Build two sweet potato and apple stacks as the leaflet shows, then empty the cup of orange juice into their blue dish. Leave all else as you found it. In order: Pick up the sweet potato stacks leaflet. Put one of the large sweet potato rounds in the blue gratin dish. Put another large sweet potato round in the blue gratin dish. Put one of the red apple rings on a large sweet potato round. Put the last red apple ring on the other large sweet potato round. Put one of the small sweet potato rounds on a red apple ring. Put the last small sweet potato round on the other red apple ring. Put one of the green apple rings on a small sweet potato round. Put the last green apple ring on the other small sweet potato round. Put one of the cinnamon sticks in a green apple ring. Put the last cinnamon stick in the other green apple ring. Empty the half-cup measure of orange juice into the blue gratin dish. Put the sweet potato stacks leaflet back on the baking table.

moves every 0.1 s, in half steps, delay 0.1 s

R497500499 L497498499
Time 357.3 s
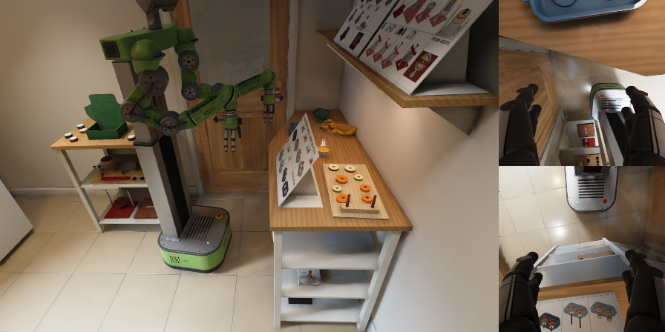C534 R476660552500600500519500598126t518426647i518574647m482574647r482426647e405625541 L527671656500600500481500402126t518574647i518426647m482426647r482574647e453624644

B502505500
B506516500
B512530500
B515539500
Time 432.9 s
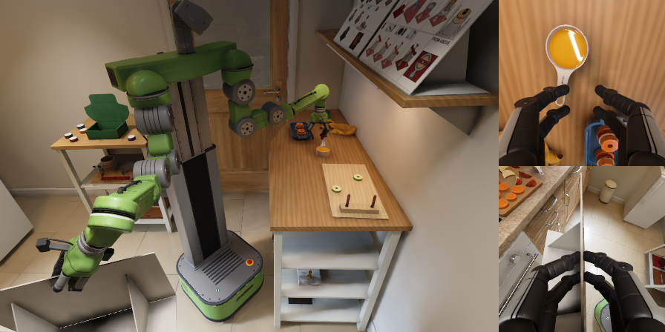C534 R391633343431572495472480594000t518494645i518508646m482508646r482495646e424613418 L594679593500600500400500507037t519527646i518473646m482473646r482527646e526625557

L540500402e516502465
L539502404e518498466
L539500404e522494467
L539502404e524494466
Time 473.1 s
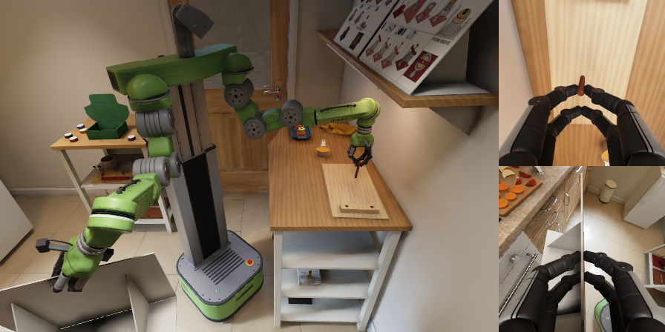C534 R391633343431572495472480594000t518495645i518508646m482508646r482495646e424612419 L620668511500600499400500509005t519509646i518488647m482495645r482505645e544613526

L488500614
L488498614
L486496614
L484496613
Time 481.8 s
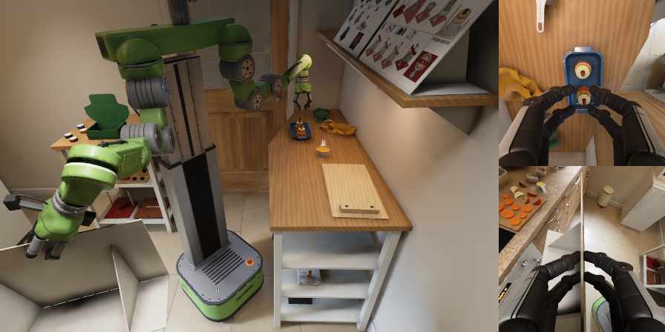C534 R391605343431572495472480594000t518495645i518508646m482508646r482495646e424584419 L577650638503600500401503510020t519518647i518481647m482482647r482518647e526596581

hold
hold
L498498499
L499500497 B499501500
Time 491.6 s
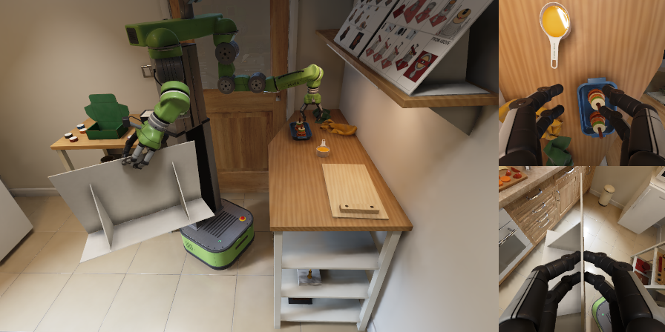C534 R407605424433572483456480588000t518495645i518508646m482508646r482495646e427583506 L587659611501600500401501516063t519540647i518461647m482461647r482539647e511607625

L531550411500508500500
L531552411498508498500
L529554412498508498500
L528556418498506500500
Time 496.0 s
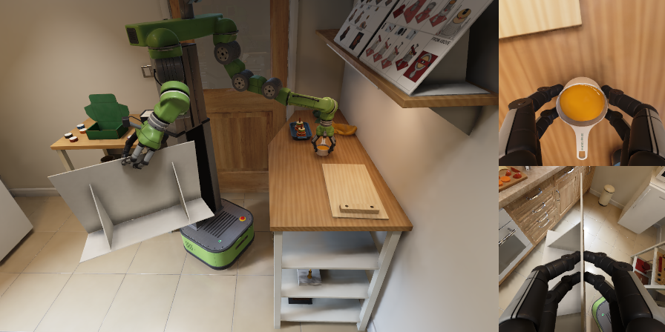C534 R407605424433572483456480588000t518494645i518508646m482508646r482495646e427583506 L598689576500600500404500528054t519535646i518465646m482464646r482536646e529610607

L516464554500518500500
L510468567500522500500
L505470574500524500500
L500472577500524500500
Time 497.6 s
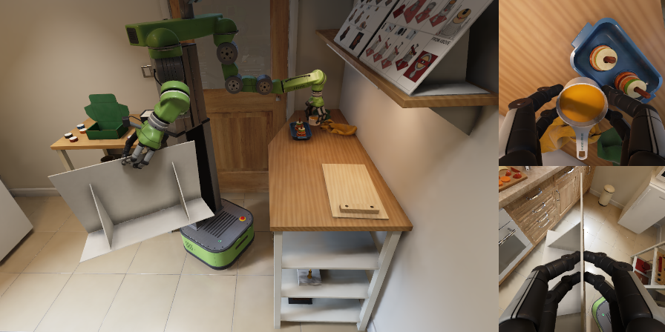C534 R407605425433572483456480588000t518494645i518508646m482508646r482495646e427583506 L596670636500600500440500580054t519535646i518465646m482464646r482536646e519612633

L474498559500518500500
L474502547500516500500
L477506532500512502500
L483508519502508500500
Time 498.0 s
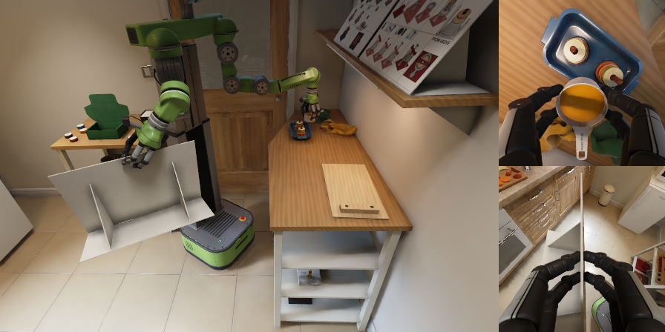C534 R407605425433572483456480588000t518494645i518508646m482508646r482495646e427583506 L591670647500600499451501587054t519535646i518465646m482464646r482536646e515614638

L489506508
L494500503
hold
hold
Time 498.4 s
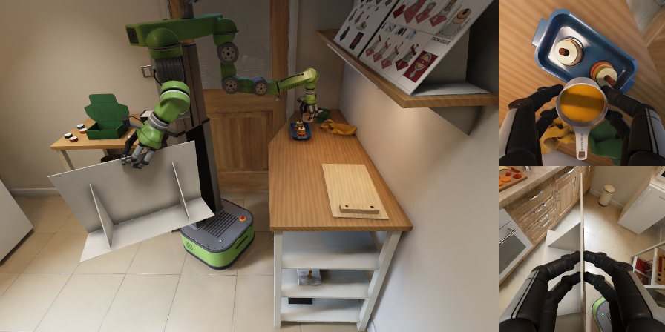C534 R407605425433572483456480588000t518494645i518508646m482508646r482495646e427583506 L589671649500600500453500588054t519535646i518465646m482464646r482536646e513616638

hold
hold
hold
hold
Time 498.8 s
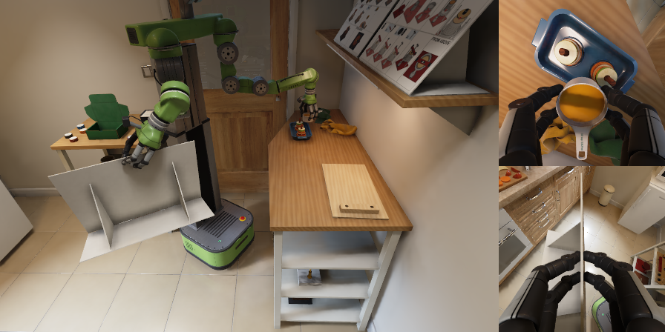C534 R407605425433572483456480588000t518494645i518508646m482508646r482495646e427583506 L589671649500600500453500588054t519535646i518465646m482464646r482536646e513616638

L494498501503500495500
L488498500506500489500
L481496497509500482500
L479494496511500480500
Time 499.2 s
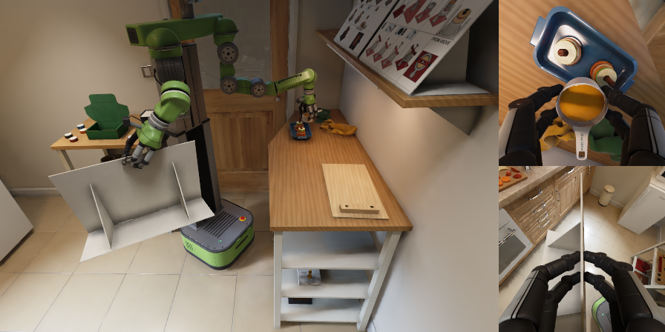C534 R408605425433572483456480588000t518494645i518508646m482508646r482495646e427583506 L588671649505600503453500588054t519535646i518465646m482464646r482536646e510617638

L481494495512500478500
L485496497512500478500
L489496496510500478500
L491496497511500480500
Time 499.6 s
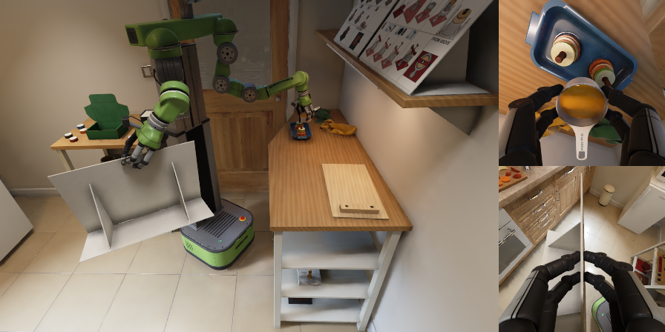C534 R407605425433572483456480588000t518494645i518508646m482508646r482495646e427583506 L585670648521597512453500588054t519535646i518465646m482464646r482536646e497623635

L491498497511500480500
L494498499512500478500
L494498501512500478500
L494498501510500478500
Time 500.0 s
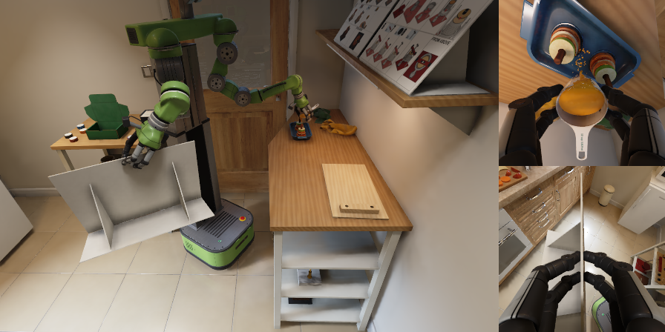C534 R407605425433572483456480588000t518494645i518508646m482508646r482495646e427583505 L584669647536591520452500588054t519535646i518465646m482464646r482536646e487628633

L494498499510500478500
L496500501513500479500
L496498499513500479500
L494498499510500478500
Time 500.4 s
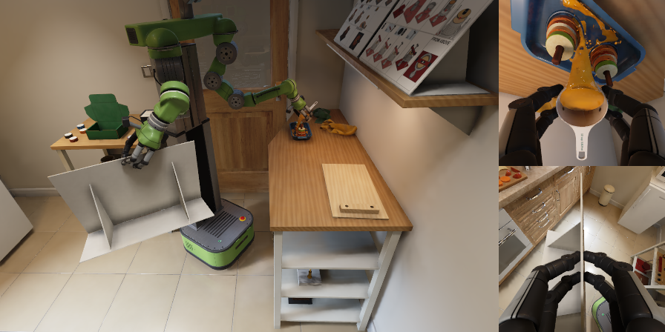C534 R407605424433572483456480588000t518494645i518508646m482508646r482495646e427583505 L584669647549583527453499588054t519535646i518465646m482464646r482536646e478631632

L494500499510502478500
L494500501512500478500
L494500501512500478500
L492502501510500478500
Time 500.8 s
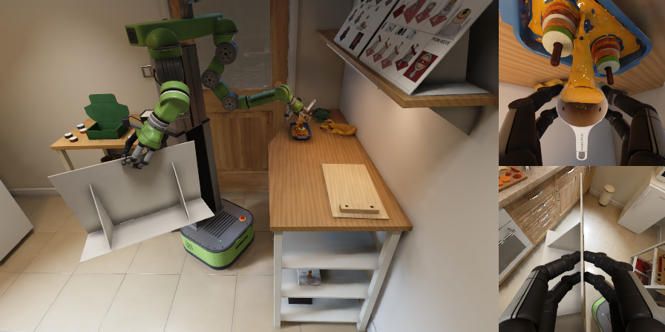C534 R407605424433572483456480588000t518494645i518508646m482508646r482495646e427583505 L583668647562571534453499588054t519535646i518465646m482464646r482536646e469634632

L494500499510500478500
L494500499510500478500
L494500499512500478500
L492502501513500479500
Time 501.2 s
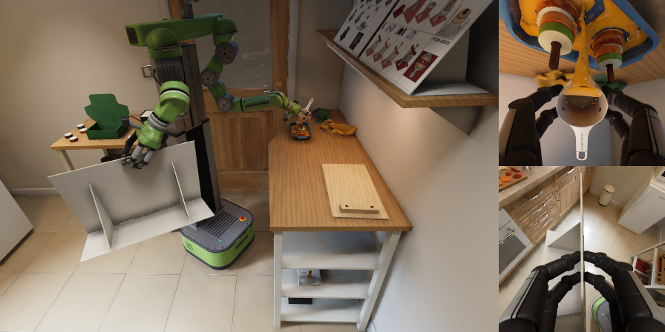C534 R407605424433572483456480588000t518494645i518508646m482508646r482495646e427583505 L582668646572557539453500588054t519535646i518465646m482464646r482536646e462636634

L492502499512500478500
L494502499512500476500
L492504499514500473500
L492506499515500471500
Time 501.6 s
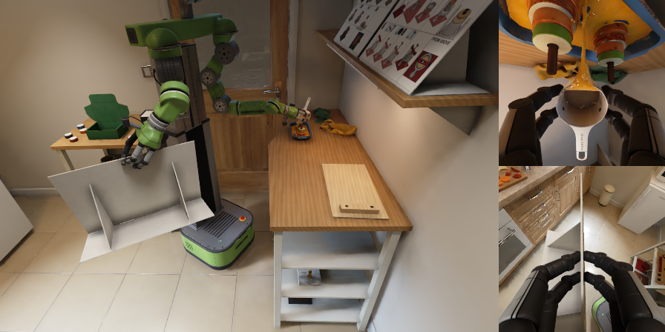C534 R407605424433573483456480588000t518494645i518508646m482508646r482495646e427583505 L581668646580541543453500588054t519535646i518465646m482464646r482536646e456638636

L489506498517500471500
L489506498517500469500
L489504498516500467500
L491502497516500467500
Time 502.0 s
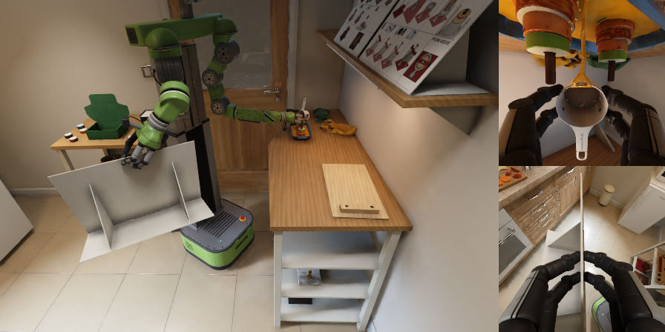C534 R407605424433573483456480588000t518494645i518508646m482508646r482495646e427583505 L579669645587517547452500588054t519535646i518465646m482464646r482536646e453641638

L491496497517500471500
L492496499514500475500
L494494499509500480500
L496496501506500487500
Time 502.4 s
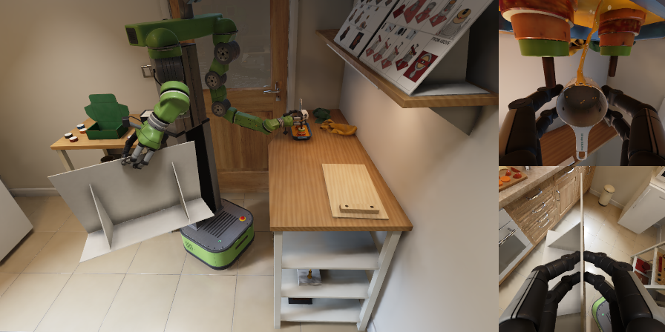C534 R407605424433573483456480588000t518494645i518508646m482508646r482495646e427583505 L577668644588495547453500588054t519535646i518465646m482464646r482536646e454645638

L498498502505500493500
hold
hold
L498498502
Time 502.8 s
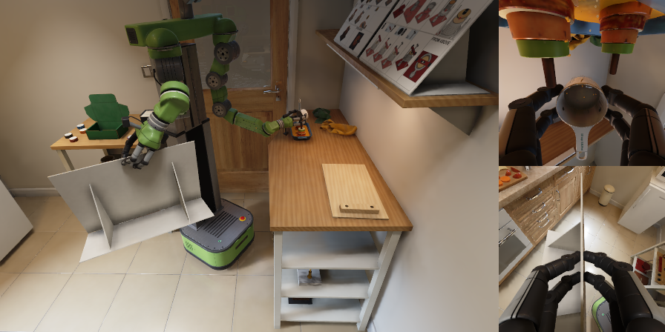C534 R407605424433573483456480588000t518494645i518508646m482508646r482495646e427583505 L577667643588490547453499588054t519535646i518465646m482464646r482536646e455645638

hold
hold
hold
hold
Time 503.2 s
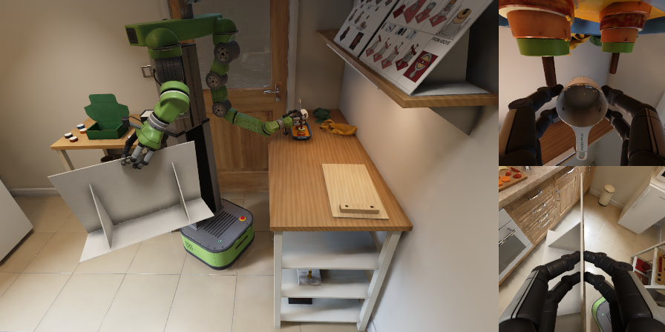C534 R407605424433573483456480588000t518494645i518508646m482508646r482495646e427583505 L577667643588490547453499588054t519535646i518465646m482464646r482536646e455645638

hold
hold
hold
hold
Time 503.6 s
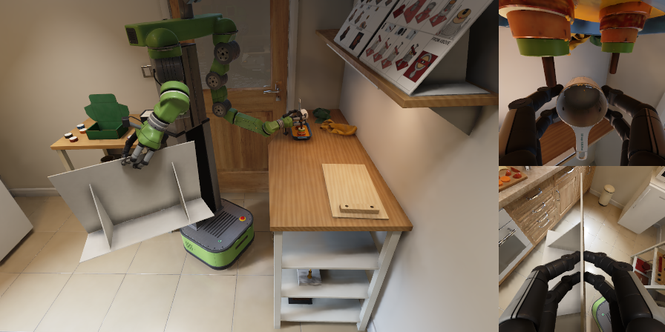C534 R407605424433573483456480588000t518494645i518508646m482508646r482495646e427583505 L577667643588490547453499588054t519535646i518465646m482464646r482536646e455645638

hold
hold
L503502506495500507500
L505504507491500516500
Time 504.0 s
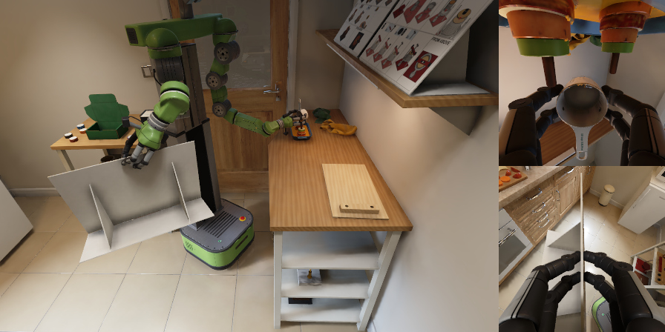C534 R407605424433573483456480588000t518494645i518508646m482508646r482495646e427583505 L577667643588490547453499588054t519535646i518465646m482464646r482536646e455645638

L508504509486500525500
L508504509483500531500
L509498506482500534500
L509490503482498534500
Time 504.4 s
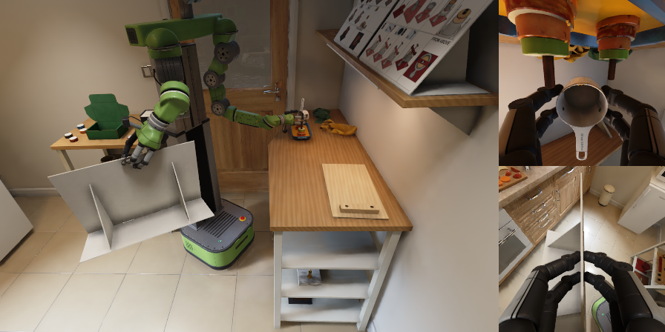C534 R407605424433572483456480588000t518494645i518508646m482508646r482495646e427583505 L579669645587512547452499588054t519535646i518465646m482464646r482536646e453643638

L510476490481494532500
L512470474481488532500
L513476461479486532500
L516486452479484530500
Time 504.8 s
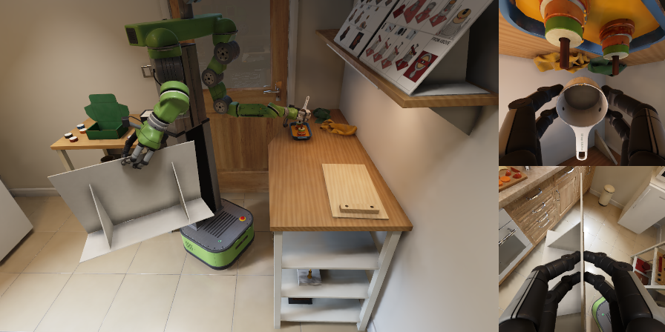C534 R407605424433573483456480588000t518494645i518508646m482508646r482495646e427583505 L581664641579537549448500585054t519535646i518465646m482464646r482536646e457640637

L516492450479484530500
L516496451479484530500
L516500452477486529500
L516502452477486529500
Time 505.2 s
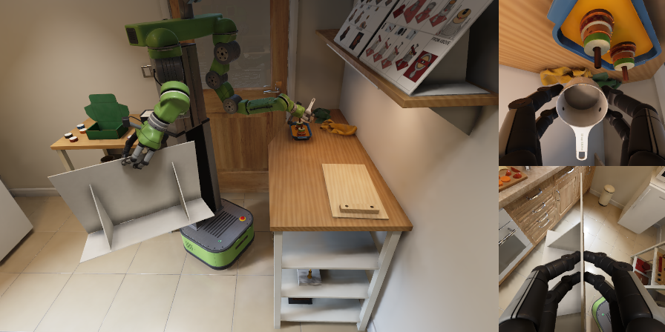C534 R407605424433572483456480588000t518494645i518508646m482508646r482495646e427583505 L584664630563559550438500579054t519535646i518465646m482464646r482536646e473638632

L514502453477484529500
L514504453474484527500
L514506455474486527500
L515506457474486525500
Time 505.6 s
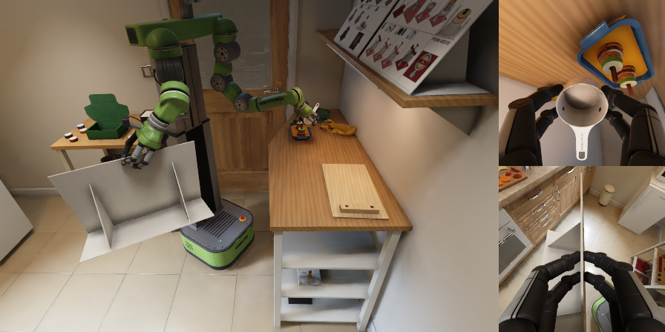C534 R407605424433573483456480588000t518494645i518508646m482508646r482495646e427583506 L586665619545578543430500572054t519535646i518465646m482464646r482536646e488634624

L515508459474484525500
L515510459472484523500
L515512459472486523500
L513512459471486521500
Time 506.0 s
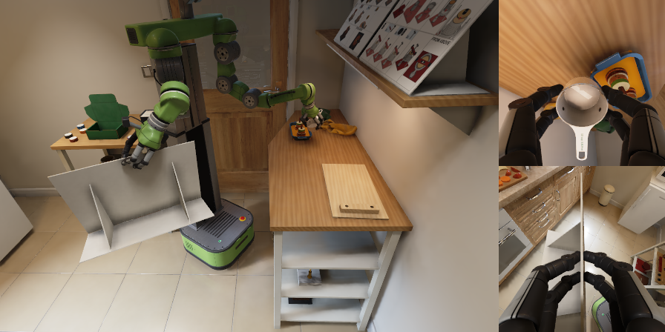C534 R407605424433573483456480588000t518494645i518508646m482508646r482495646e427583506 L589668609526591531423500563054t519535646i518465646m482464646r482536646e502627619

L513514459469486522500
L513516459469486520500
L513516461469486520500
L513518457471484517500
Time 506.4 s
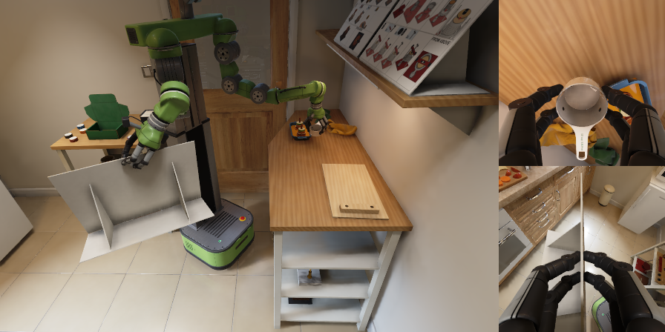C534 R407605424433573483456480588000t518494645i518508646m482508646r482495646e427583506 L592672599508599513416500555054t519535646i518465646m482464646r482536646e513620617

L518528440478478512500
L521542425487472506500
L520552419494470501500
L517558426498472498500
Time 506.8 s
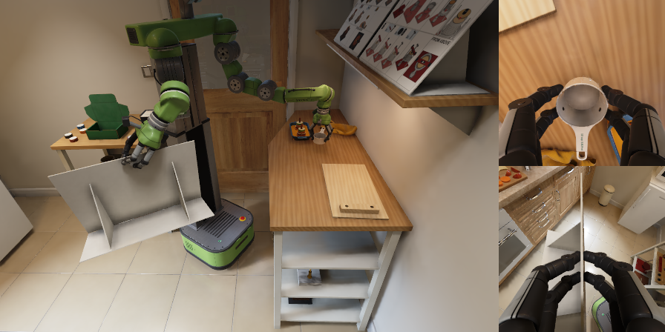C534 R407605425433572483456480588000t518494645i518508646m482508646r482495646e427583506 L596679585499600500408499540054t519535646i518465646m482464646r482536646e523614614

L511556449500480498500
L504546477499488496500
L499534496499494496500
L498522502
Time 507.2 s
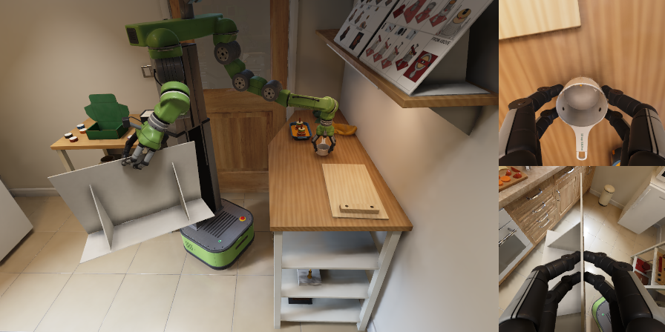C534 R407605424433572483456480588000t518494645i518508646m482508646r482495646e427583506 L598690576499600500404499527054t519535646i518465646m482464646r482536646e528613607

L499510504
hold
hold
hold
